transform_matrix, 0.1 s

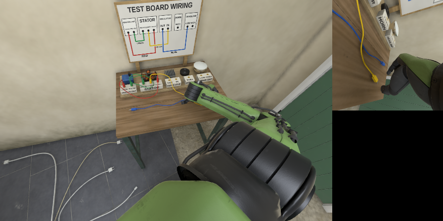R 307 -540 55, -53 -43 -73, 63 -78 1, 23, tips 15 21 124, 15 74 125, 6 43 74, -10 41 66. Base. Camera 103 -47 613, 46 -37 -81, -63 -78 0
matrix: 0.577 0.625 -0.526 0.307 0.452 -0.780 -0.432 -0.540 -0.680 0.011 -0.733 0.055; gripper: 0.023; thumb: 0.015 0.021 0.124; index: 0.015 0.074 0.125; middle: 0.006 0.043 0.074; ring: -0.010 0.041 0.066
base: 0.000 0.000 0.000

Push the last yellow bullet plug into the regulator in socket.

matrix: 0.575 0.626 -0.527 0.310 0.453 -0.780 -0.431 -0.538 -0.681 0.009 -0.732 0.055; gripper: 0.024; thumb: 0.015 0.020 0.124; index: 0.015 0.073 0.125; middle: 0.006 0.044 0.074; ring: -0.010 0.040 0.066
base: 0.001 0.000 0.002
